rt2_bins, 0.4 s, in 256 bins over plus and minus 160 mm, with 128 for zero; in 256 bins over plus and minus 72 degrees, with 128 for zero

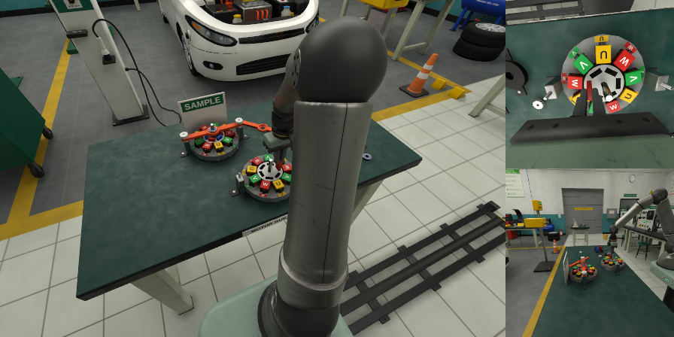R 454 -181 104, 0 0 -100, 1 100 0, 9. Camera 4 119 671, 60 -26 -75, -40 -91 0

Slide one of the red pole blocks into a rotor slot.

0 128 128 108 129 128 128 255
